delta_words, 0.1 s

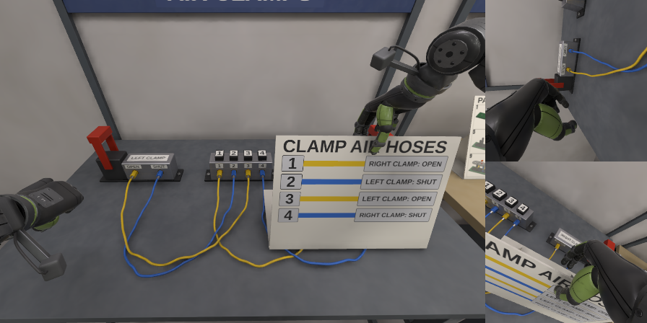R 290 264 415, -11 97 -20, 1 21 98, 41, tips 15 18 124, 23 75 126, 6 75 125, -10 41 66, -21 40 59. L -396 370 289, -60 76 24, -36 0 -93, 15, tips 15 -25 124, 15 -68 125, 7 -43 74, -10 -40 66, -21 -39 59. Base. Head 0 37. Camera 532, 0 61 80, 100 0 0

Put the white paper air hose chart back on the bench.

R up 20 away 4 open 1t500500500i500500500r500500500l500500500 L right 0 tipaway 0 open 1t500500500i500500500m500500500r500500500l500500500 B500500500
